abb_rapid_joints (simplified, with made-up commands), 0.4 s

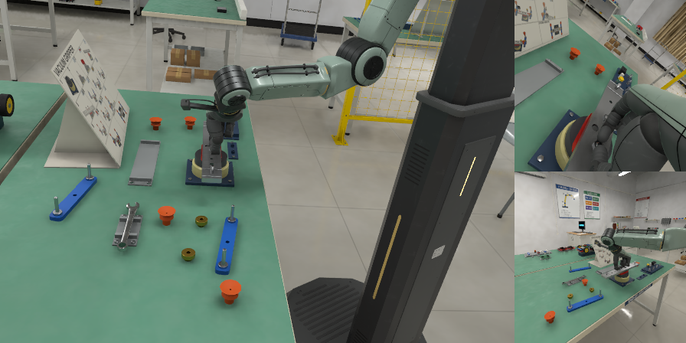R joints -82 16 73 -38 -102 107, 271 437 890, 4 -2 -100, 88 -48 4, 0, tips 22 41 128, 24 68 131, 8 54 77, -13 52 68. Torso joints 823. Base. Camera -645 1004 1432, 69 -54 -48, -56 -82 11
MoveAbsJ [-82.3,15.8,73.2,-37.5,-102.1,107.1], v10, fine, tool0;
g_MoveTo 0.3;
Set_thumb [21.9,41.4,128.4];
Set_index [24.4,67.6,131.0];
Set_middle [8.1,54.1,76.8];
Set_ring [-13.4,51.9,68.1];
Set_torso [822.9];
Set_base [0.0,0.0,0.0];

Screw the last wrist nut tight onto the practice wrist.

MoveAbsJ [-79.1,27.7,54.4,-27.3,-111.7,134.0], v200, fine, tool0;
Set_thumb [23.1,52.7,122.7];
Set_index [26.4,55.7,124.4];
Set_middle [8.1,53.9,77.2];
Set_ring [-13.4,52.0,68.0];
